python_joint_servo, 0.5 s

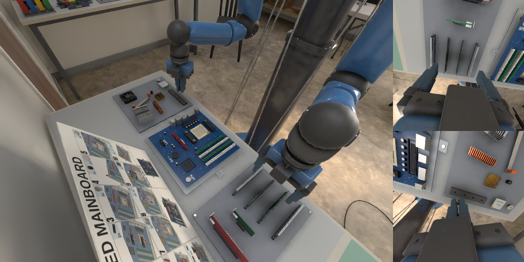R joints 5 -15 118 0 -103 -34, 338 -239 78, 0 -1 -100, 49 -87 1, 8. L joints 8 -3 116 0 -113 -8, 399 262 126, 0 0 -100, 0 -100 0, 94. Torso joints 786. Base. Camera 675 271 556, -40 -47 -78, -78 62 3
right.servo_j([0.083, -0.262, 2.065, -0.007, -1.805, -0.599])
right.gripper.move(0.008)
left.servo_j([0.143, -0.060, 2.030, 0.000, -1.971, -0.143])
left.gripper.move(0.094)
torso.move(0.786)
base.move(0.000, 0.000, 0.000)

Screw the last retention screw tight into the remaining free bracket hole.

right.servo_j([-0.142, -0.252, 2.058, 0.003, -1.809, -0.744])
right.gripper.move(0.000)
left.servo_j([0.143, -0.059, 2.029, 0.000, -1.971, -0.144])
